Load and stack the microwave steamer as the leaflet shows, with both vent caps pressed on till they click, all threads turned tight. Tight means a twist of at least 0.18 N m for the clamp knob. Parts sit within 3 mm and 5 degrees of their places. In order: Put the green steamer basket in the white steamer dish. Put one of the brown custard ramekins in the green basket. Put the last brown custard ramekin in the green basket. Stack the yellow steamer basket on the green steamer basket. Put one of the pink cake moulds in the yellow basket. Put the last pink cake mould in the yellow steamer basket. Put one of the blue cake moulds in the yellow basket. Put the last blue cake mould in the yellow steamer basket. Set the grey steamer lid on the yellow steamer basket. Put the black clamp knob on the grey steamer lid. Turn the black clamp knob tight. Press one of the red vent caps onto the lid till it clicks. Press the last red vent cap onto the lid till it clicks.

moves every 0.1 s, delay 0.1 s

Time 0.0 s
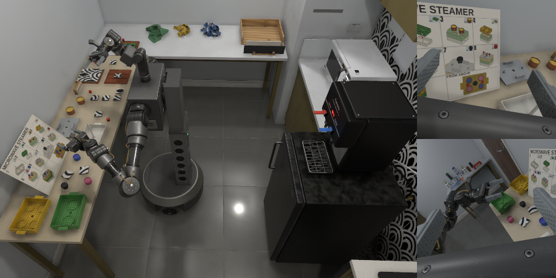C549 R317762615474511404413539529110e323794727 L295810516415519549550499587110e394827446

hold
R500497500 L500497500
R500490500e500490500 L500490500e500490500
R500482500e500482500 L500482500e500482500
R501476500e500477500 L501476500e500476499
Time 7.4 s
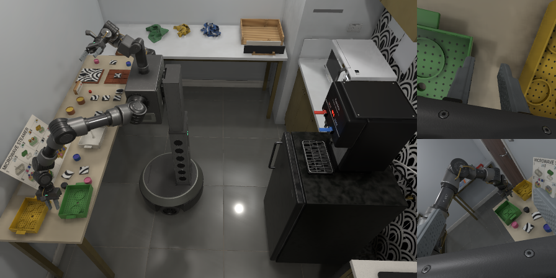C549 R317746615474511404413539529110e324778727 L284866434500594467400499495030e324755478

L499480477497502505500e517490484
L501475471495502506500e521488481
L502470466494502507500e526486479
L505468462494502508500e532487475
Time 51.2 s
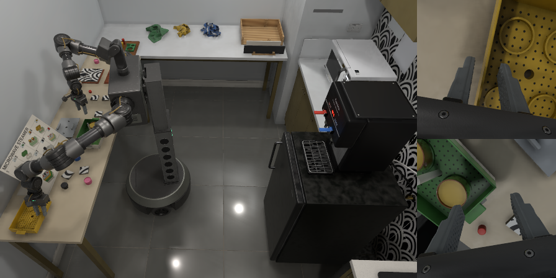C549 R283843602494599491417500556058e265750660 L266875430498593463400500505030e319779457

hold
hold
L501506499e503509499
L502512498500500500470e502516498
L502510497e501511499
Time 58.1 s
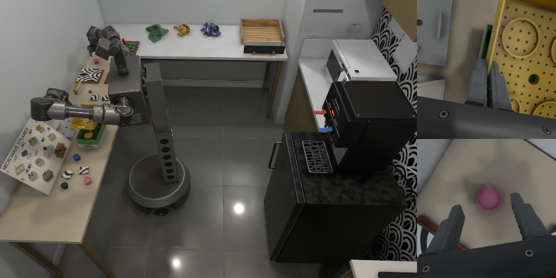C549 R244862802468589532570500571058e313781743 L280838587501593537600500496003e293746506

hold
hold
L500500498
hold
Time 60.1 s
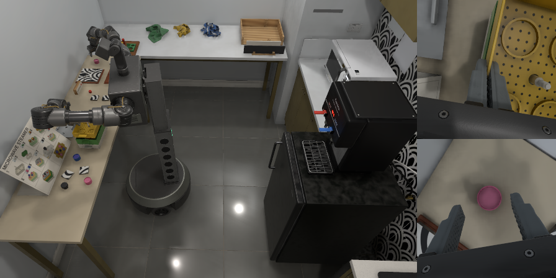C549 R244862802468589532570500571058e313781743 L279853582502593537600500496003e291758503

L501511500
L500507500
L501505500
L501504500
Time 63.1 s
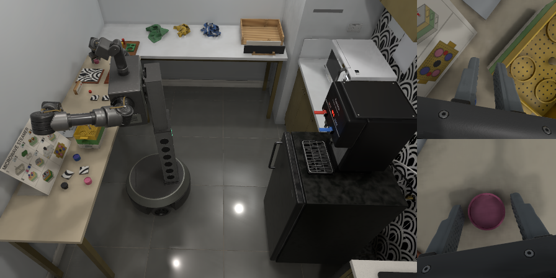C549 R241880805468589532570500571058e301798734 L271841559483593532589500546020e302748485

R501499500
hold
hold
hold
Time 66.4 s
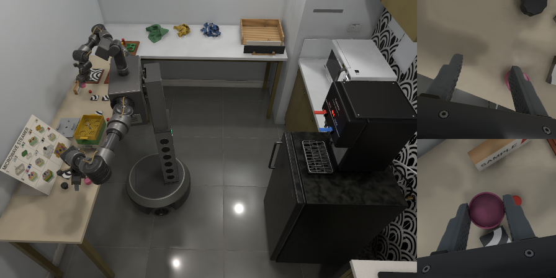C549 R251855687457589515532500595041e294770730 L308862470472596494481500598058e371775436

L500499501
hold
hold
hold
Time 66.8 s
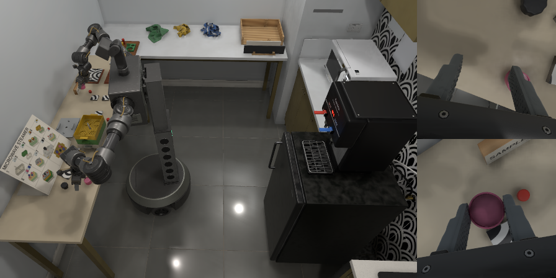C549 R252855686457589514531500595041e294770730 L308861470471596494481500598058e371775436

hold
R499500500 L500501500
hold
hold
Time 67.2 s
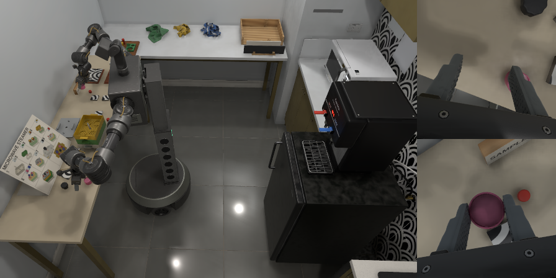C549 R251855686457589514531500595041e294770730 L308862470471596494481500598058e370775436

hold
hold
B497500497
B485500486
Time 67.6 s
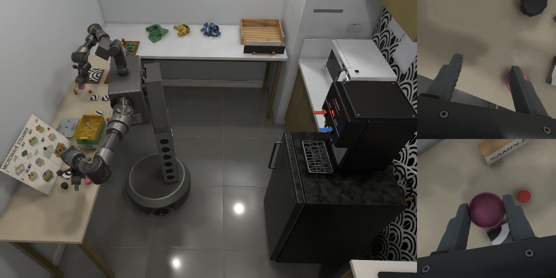C549 R252856687457589515532500595041e295770731 L307862470471596495482500598058e370775436

B469501472
R505498503 L503496503 B457501465
R507497503 B451501463
B452501462
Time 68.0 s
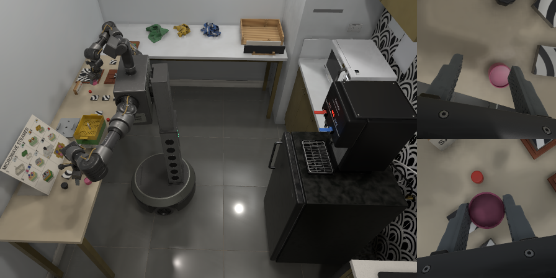C549 R281856705459589519543500590041e329770743 L309861483471596498494500600058e367774441

B462500470
L496503498 B477499483
R495502498 L496503498
hold
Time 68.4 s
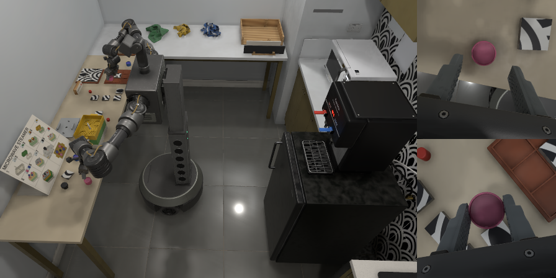C549 R299855712459589522548500588041e349770747 L315861489470596500500500600058e369775444

hold
hold
hold
R502499501
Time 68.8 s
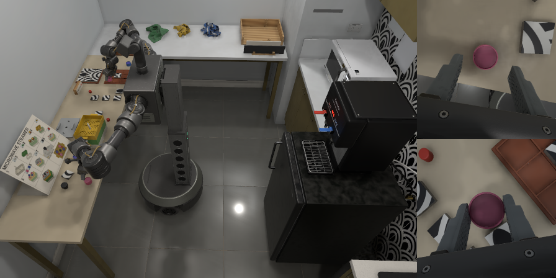C549 R298856712460589522548500588041e348770747 L313862489471596500500500600058e369775444

hold
hold
hold
hold
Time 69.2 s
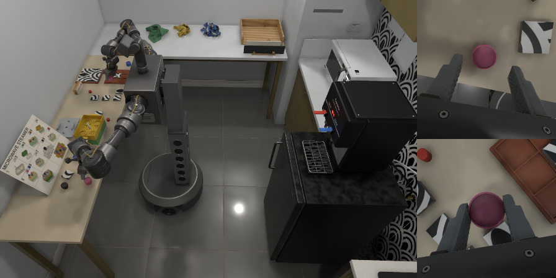C549 R298856712460589522549500587041e349770747 L313862489471596500500500600058e368775444

R499497483500499500500 B500500500
R496495464500497500500e463483475
R494493450500495500500e450474460
R493492445500495500500e448469450
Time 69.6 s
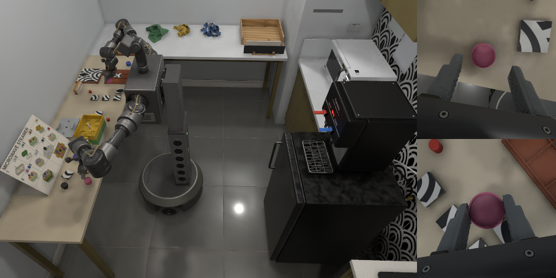C549 R297854700459589520545500589041e336764737 L313861489471596500500500600058e368774444

R494492444500494499500e451472444
R495491444500494499500e456473439
R496492445500494500500e462475436
R495492445500493500500e470480439
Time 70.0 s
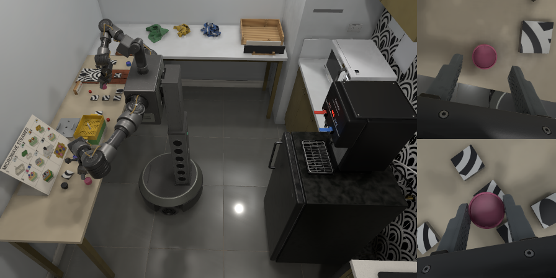C549 R295851676458589517537500593041e317753711 L313861489471596500500500600058e368775444

R494492444500493500500e476487443
R494492444500493500500e481490447
R494493445499493500500e486491450
R494492444499493500500e492485446
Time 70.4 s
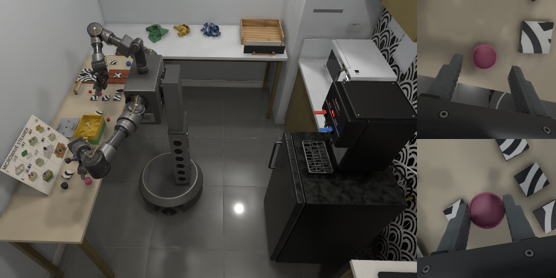C549 R293847652456589513528500596041e309748687 L313862489471596500500500600058e368775444

R494492445500493500500e497481445
R495492445500493500500e499486449
R495492445500493500500e500492455
R494492445500493500500
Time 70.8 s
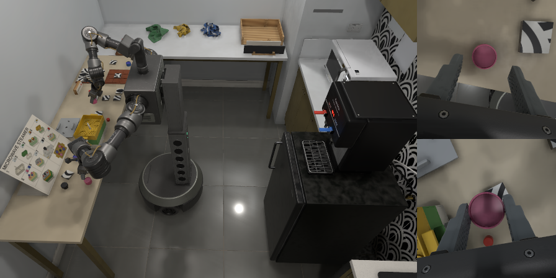C549 R291844628455589509518499598041e308742665 L313862489471596500500500600058e368775444

R494492445499493500500
R494493446499494500500
R495496446499494500500
R495500449500494500500e505505461
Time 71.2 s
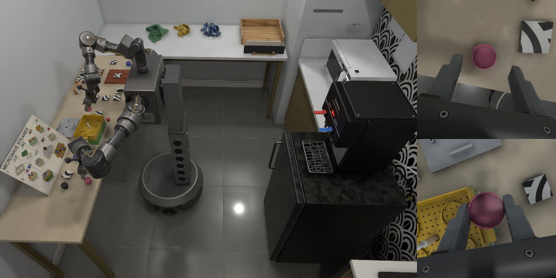C549 R288841604455589504509500600041e309743648 L313862489471596500500500600058e368775444

R496510461500496501500e501513470
R497517476499497501500e497521482
R499514491e496516494
R499505499500499500500
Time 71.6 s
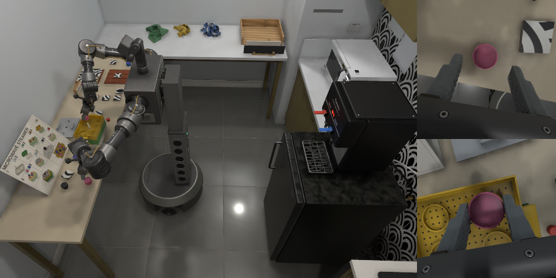C549 R287846592455589502504500600041e309749639 L313862489471596500500500600058e368775444

hold
hold
hold
hold
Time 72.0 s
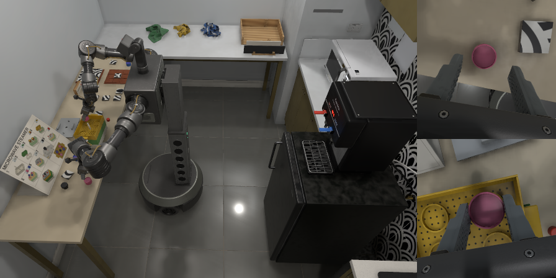C549 R287847592455589502503500600041e309749639 L313862489471596500500500600058e368775444

hold
R501499502
hold
hold
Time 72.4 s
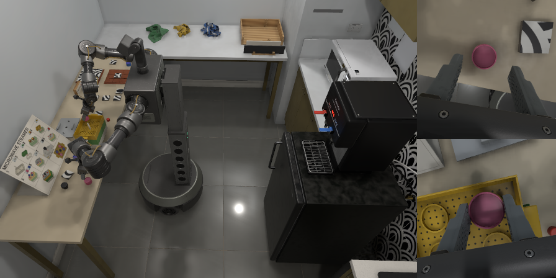C549 R287846593455589502503500600041e309749639 L313862489471596500500500600058e368775444

R500500500
hold
R500505500
R501514500
R501519499
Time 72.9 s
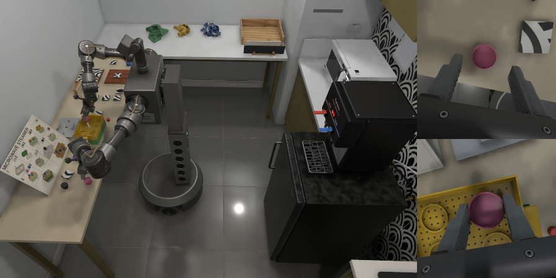C549 R287848593455589502503500600041e309751639 L313862489471596500500500600058e368775444

R500519499
R500515500
R500512501
R500508500
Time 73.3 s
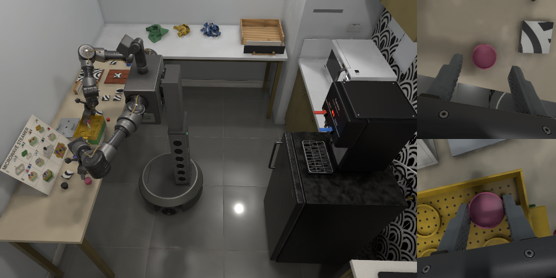C549 R287855593455589502503500600041e307756637 L313862489471596500500500600058e368775444

hold
hold
hold
R501502500500500500510
R501502500500500500508
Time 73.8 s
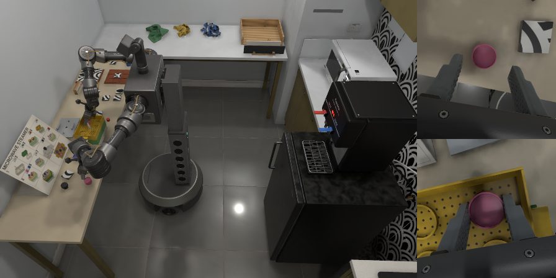C549 R287856593454589502503500600041e308757637 L313862489471596500500500600058e368775444

hold
hold
R500498501 L500502500
R500483501 L500512500
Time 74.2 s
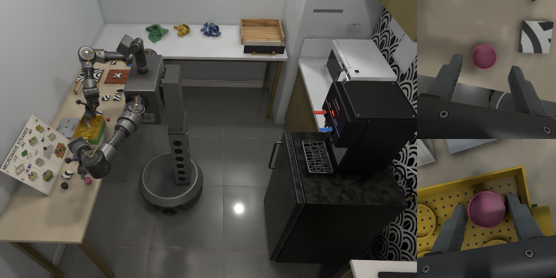C549 R288857592454589502503500600051e307757637 L313862489471596500500500600058e368775444

R500468505 L500525500e496512500
R503468521499501499500 L499532500
R506477540500501498509 L497533500
R508490552500502498500e498483544 L496527501
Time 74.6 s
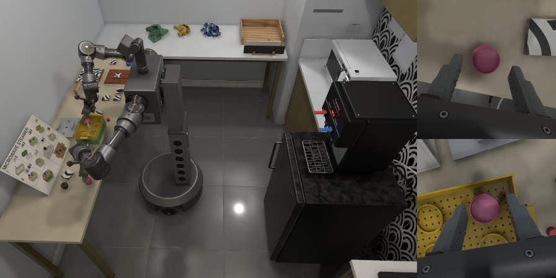C549 R288846598455589502504500600049e308747647 L312873488471596500500500600058e365780445

R508499556500502498500 L497520501e496511502
R509502557500502498500 L499511501
R509503556500503497500 L500504500
R509503555500503497500
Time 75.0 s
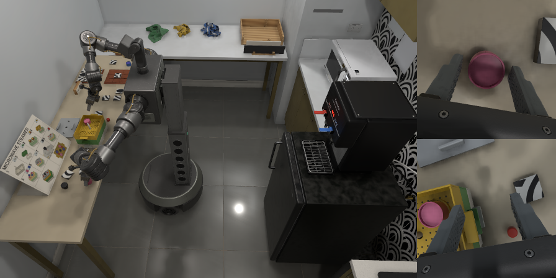C549 R292845622457590503507500600058e307745668 L311880489471596500500500600058e364783445

R509504552500503497500
R506503534
hold
hold
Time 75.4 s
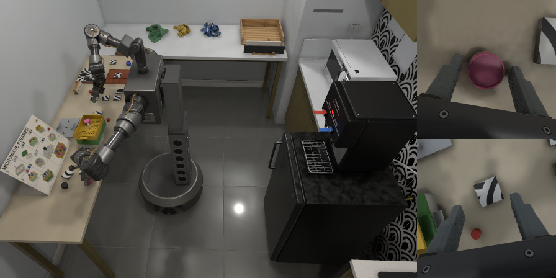C549 R294846640460592504510501599058e308746683 L311880489471596500500500600058e364783445

hold
hold
hold
R500500502 L501499502
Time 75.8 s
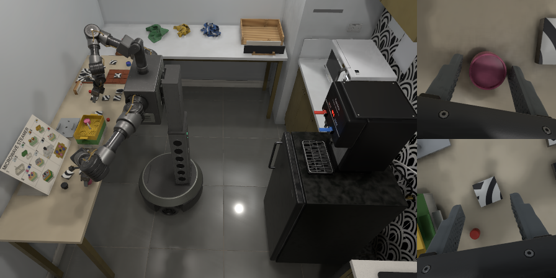C549 R294846639460592504510500599058e308746682 L311880489471596500500500600058e364783445

L501499502
hold
R500500500
hold
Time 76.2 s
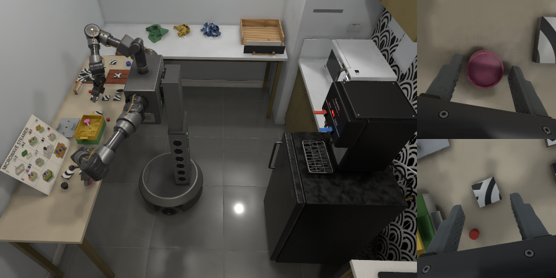C549 R294846639460592504510500599058e308746683 L311880489471596500500500600058e363783445

hold
L500499499
L499499498500500500481
hold
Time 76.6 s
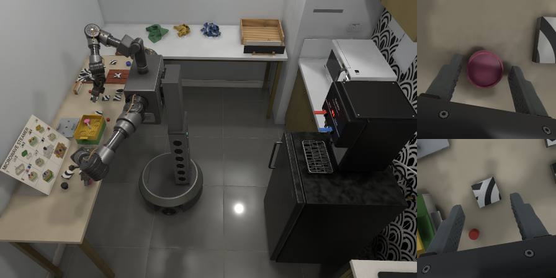C549 R294846639460592504510500599058e308746683 L311880489471596500500500600058e364782445

hold
hold
R501500503 L499498501500500500496
R503500518e505498517 L497485504
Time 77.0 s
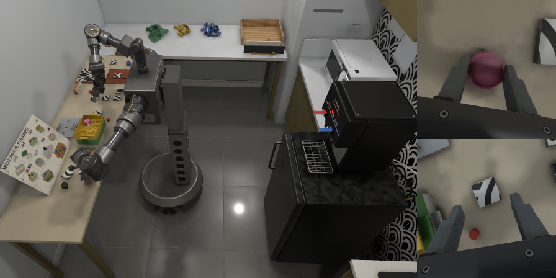C549 R294846639460592504510500599058e308746683 L311880489471596500500500600041e364782445

R505501535500501499500e510500536 L494471510
R508503549499503498500e516504552 L488465524500499500500
R509504556499503497500e523506561 L480467536499498500500
R508504559500503497500 L475473542499497500500
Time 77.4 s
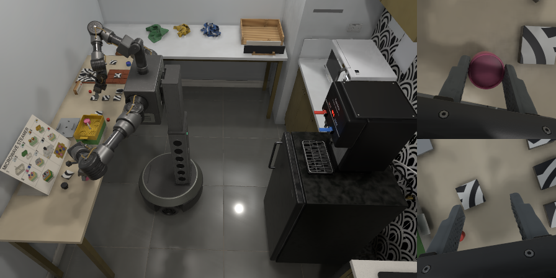C549 R297847655462593505513500599058e315747703 L307868495470596500499500600041e354777449

R508504557500503498500 L474477543500496500500
R509503556500503498500 L475479543500496500500
R510503555499503497500 L476478543500496500500
R510503557499503497500e553524558 L481478546500496500500e456477544
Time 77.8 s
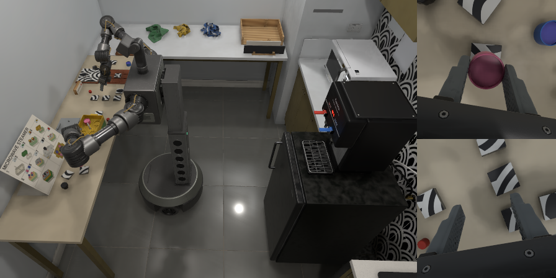C549 R300848679466594506517500599058e331753730 L296858513470596498494500600041e333769464

R510504557500503497500e555525551 L487477549500496500500e460468547
R509504557500503497500e554522541 L496477549500496500500e466465551
R509503557500503497500e554520534 L503477549500496500500e472460554
R509502555500504497500e551518527 L511478547500496500500e478461556
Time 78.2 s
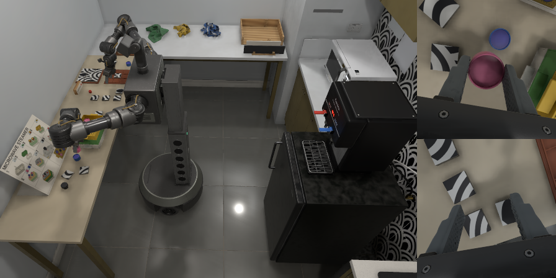C549 R303850703471595506521500598058e355763749 L291849534471596496488500599041e317755485

R510503556500504497500e548519521 L516478546500496500500e483466556
R509503556499503497500e544518517 L519479547501496499500e488471555
R509503556499503497500 L519482546501496499500e493470557
R509503555500503497500 L518492545500496500500e494474561
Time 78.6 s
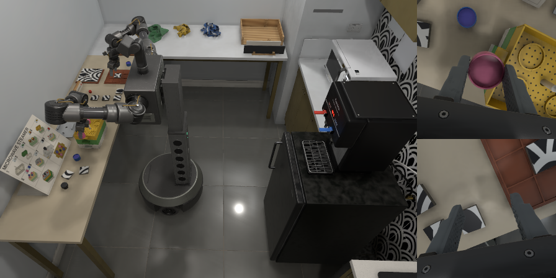C549 R307851727476597506526501597058e374771757 L298840554471596495482500598041e312740509

R509504555500503497500 L517505540500497500500e493490558
R509503555500504498500 L511518526
R508503555500504498500 L504525511501499499500
R508502555500503497500 L501519502
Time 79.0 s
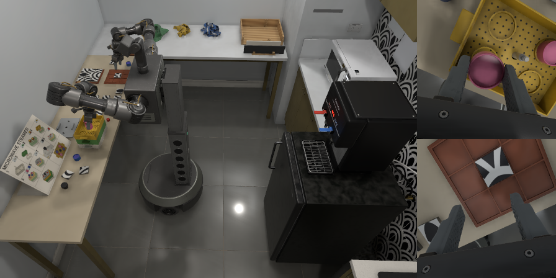C549 R311853751479598505531501595058e383776759 L304843568471596493478501598041e307742527

R508502554500503497500 L500507499
R509502555500503498500
R509503556500503498500
R508506556500503498500
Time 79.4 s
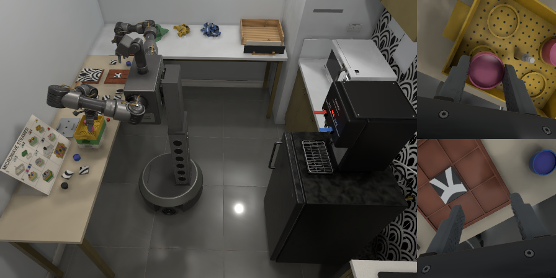C549 R314854775483598505535501594058e383776759 L304846568472596494478500597041e307744527

R506509552501502498500
R504514539501502498500
R501517525
R499513512501500499500
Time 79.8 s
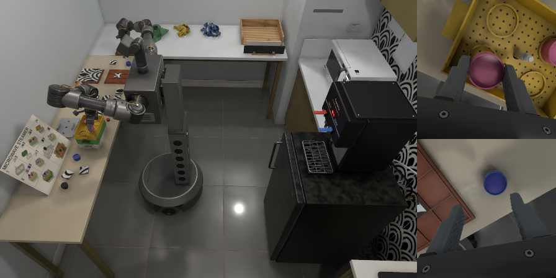C549 R317859794486599504538501593058e375776758 L304846568472596494478500598041e307744527

R499505504
hold
hold
hold
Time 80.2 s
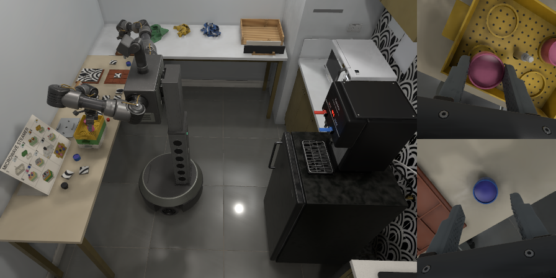C549 R317862796487599505538500593058e373776757 L304846568472596494478500598041e307744527

hold
R500500499 L500500499
R500500498 L500501498
hold
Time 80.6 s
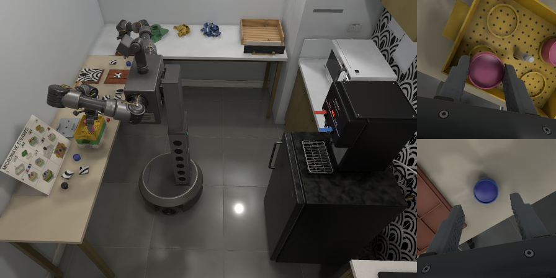C549 R317862796487599505538500593058e373776757 L304847568472596494478500598041e307744527

hold
hold
hold
L500509500
L500517499
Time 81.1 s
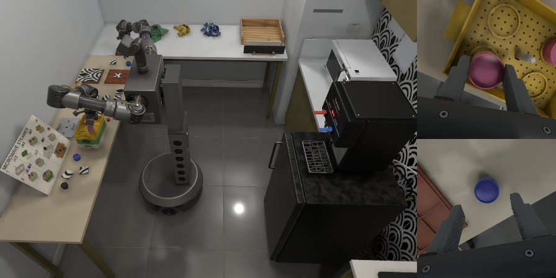C549 R317862795487599505538500593058e373776757 L304847568472596494478500598041e306745527

L500519499
L499515499
L500512500500500501500
L501510500
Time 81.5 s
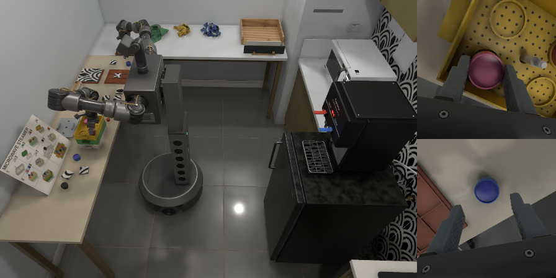C549 R317862795487599505538500593058e373776757 L303854568472596494478500598041e304752528

L500506500
hold
hold
L500501500500500499510
L500501500500500499508
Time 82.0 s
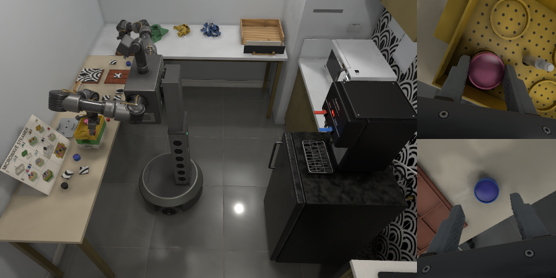C549 R317862795487599505538500593058e373776757 L303856568471595493478500598041e303753529

hold
hold
R500502500 L500497499
R499513500e496508500 L501482499
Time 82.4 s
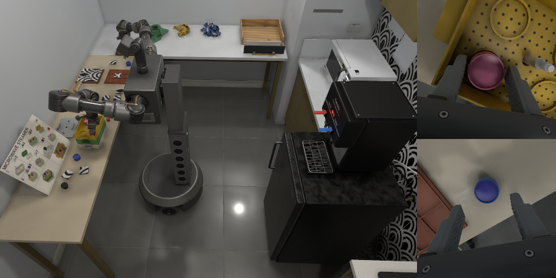C549 R317862795487599505538500593058e373776757 L303857568472596493478500598049e303753529

R499525500 L499468496
R499532500 L490467482500502500500e514470470
R498533500 L480475466500505500509
R498528499 L474487456500509500500
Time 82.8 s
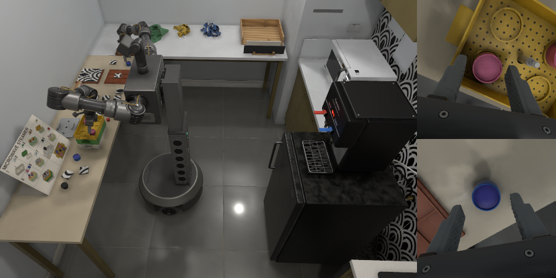C549 R316873796487599505538500593058e369781756 L301845563471596494480500598049e309742516

R499520498 L472496452500512500500
R499510499 L472504452500513500500
L474511456500514501500
L479524465500513501500e514526458
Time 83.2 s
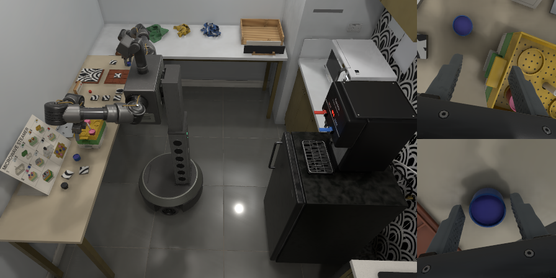C549 R315880795487599505538500593058e367783756 L289844543471596499497500600058e317749489

L483535474500512500500
L489538486499508500500
L495534494500505501500
L499519500500502501500
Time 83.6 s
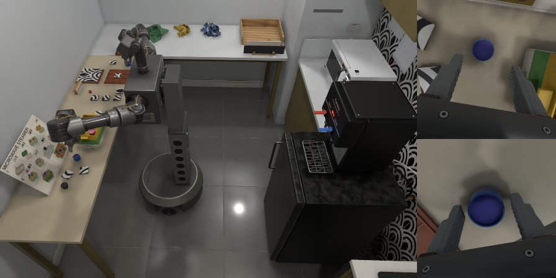C549 R316880795487599505538500593058e368783756 L283858534471596503512500599058e318761481

L501506501
hold
hold
R500500500500500500481
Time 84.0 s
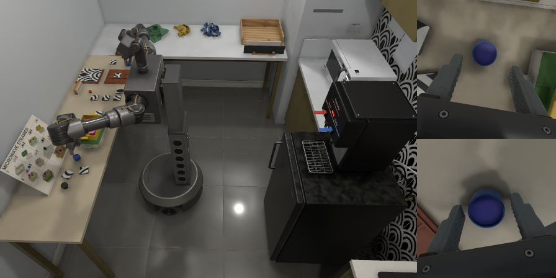C549 R316880796487599505538500593058e368783756 L283861534471596503512500599058e318762481

hold
hold
hold
hold
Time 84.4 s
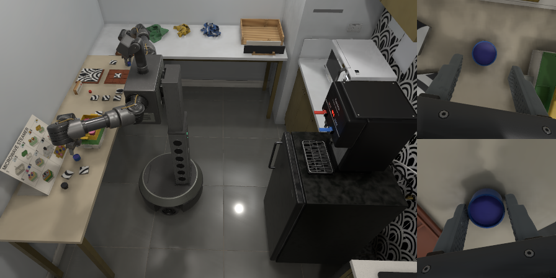C549 R316880796487599505538500593041e368783756 L283861534471596504512500599058e318762481

R500500500500500500496
R500497499
R500483497
R500467493
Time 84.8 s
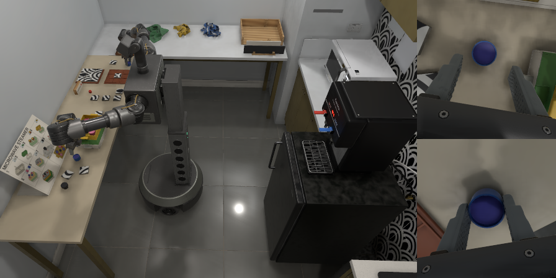C549 R316877795487599505538500593041e369782756 L283861534471596503512500599058e318762481

R499461479500498500500
R498465463500496500500
R497475452499495499500
R496485446499494499500
